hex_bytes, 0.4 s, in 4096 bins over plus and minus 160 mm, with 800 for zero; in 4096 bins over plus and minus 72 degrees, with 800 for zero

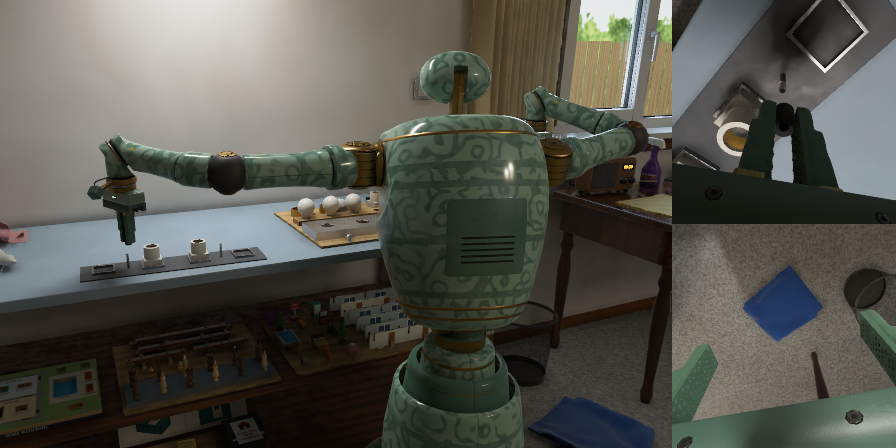R 614 346 1800, 0 100 0, -30 0 95, 110. L -506 440 1367, 1 100 1, -79 0 61, 14. Base. Camera 522, 0 28 96, 100 -1 0

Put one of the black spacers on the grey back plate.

80080080080080080000080B7FB872800800800FFF800800800
